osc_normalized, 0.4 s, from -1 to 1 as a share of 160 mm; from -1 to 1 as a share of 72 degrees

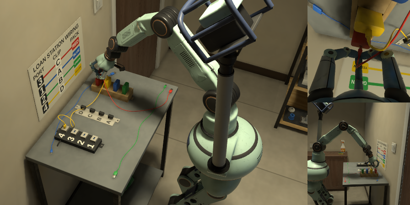R 628 -142 100, 48 0 -88, 26 96 14, 2, tips 0 -10 133, 6 10 132, -5 3 129. Base. Camera -126 1216 1435, 22 -67 -70, -93 -36 5

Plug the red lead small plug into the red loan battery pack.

[0.000, -0.002, -0.007, -0.015, 0.007, 0.012, 1.00, 0.000, 0.000, 0.000, 0.000, 0.000, 0.000, 0.000, 0.000, 0.000, 0.000, 0.000, 0.000]
